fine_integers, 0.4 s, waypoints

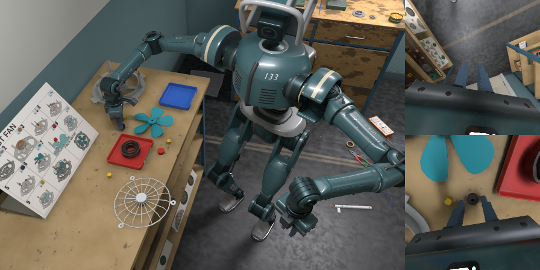R 425 -464 34, 0 0 -100, 67 74 0, 37. L 429 366 149, 0 0 -100, 20 98 0, 20. Base. Camera 911 471 1065, -49 -45 -75, -66 75 -2
42473,-46380,3438,-11329,-29290,-16,3656,42892,36575,14906,-3154,-31236,32,2000,0,0,0

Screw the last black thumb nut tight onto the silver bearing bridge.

42414,-46340,1717,-11328,-29289,51,3656,42897,36572,14903,-3155,-31235,34,2000,-20,-16,-1
